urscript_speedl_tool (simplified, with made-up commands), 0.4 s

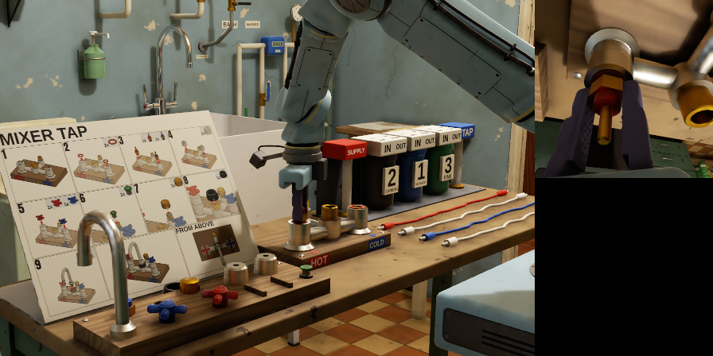R 63 329 1306, 0 100 0, 31 0 95, 23. Base. Camera 399, 0 20 98, 100 0 0

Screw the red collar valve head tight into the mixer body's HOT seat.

speedl(in_tool([-0.021, -0.009, 0.001, -0.02, 0.01, 1.95]), a=5)
rq_move(205)
set_base([0.000, 0.000, 0.000])
